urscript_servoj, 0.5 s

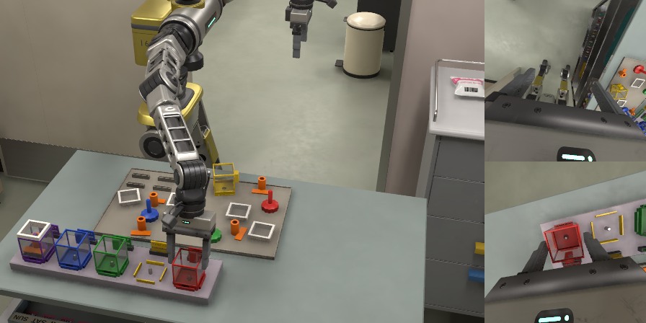R joints -58 106 11 32 -52 62 38, 280 -796 90, 0 -24 -97, -100 0 0, 69. L joints 121 3 -95 78 -59 94 -106, 400 -53 307, 0 0 -100, 0 -100 0, 110. Torso joints 458. Base. Camera 676 -1867 1123, -20 80 -56, 97 24 0
servoj([-1.0201, 1.8420, 0.1854, 0.5641, -0.9047, 1.0905, 0.6693]) # right
rq_move(96) # right
servoj([2.1155, 0.0542, -1.6517, 1.3551, -1.0297, 1.6419, -1.8432]) # left
rq_move(0) # left
set_torso([0.458])
set_base([0.000, 0.000, 0.0000])

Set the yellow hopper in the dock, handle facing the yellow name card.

servoj([-0.6987, 1.8313, 0.0407, 0.6496, -1.0577, 1.1743, 0.6874]) # right
